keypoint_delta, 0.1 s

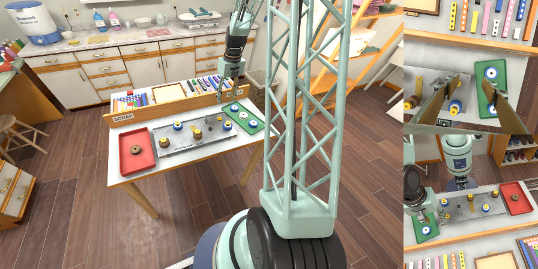R 150 588 799, -2 100 -1, 94 2 34, 74. Camera 707, 0 76 65, 100 0 0

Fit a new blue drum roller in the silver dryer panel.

R543511526504502502504499502
